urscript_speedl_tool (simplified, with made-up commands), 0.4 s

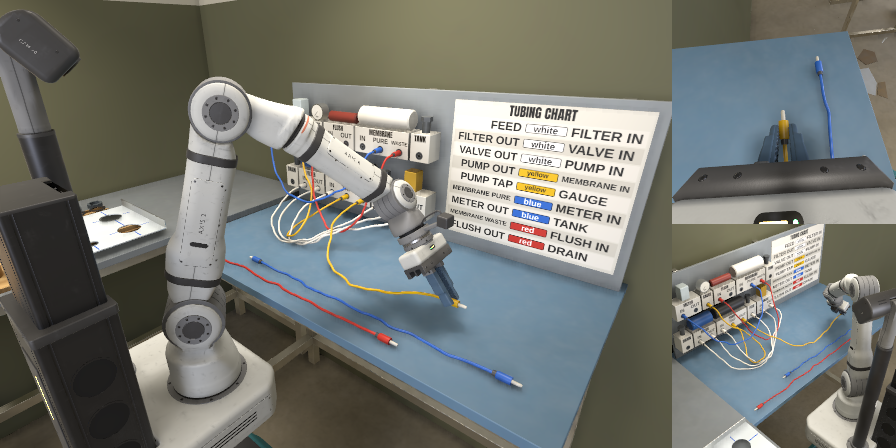R 216 467 688, 47 80 -38, -65 1 -76, 13. Camera 531, -1 40 92, 100 2 0

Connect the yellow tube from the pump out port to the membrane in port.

speedl(in_tool([-0.115, -0.084, -0.229, 0.42, 0.00, -0.57]), a=5)
rq_move(254)
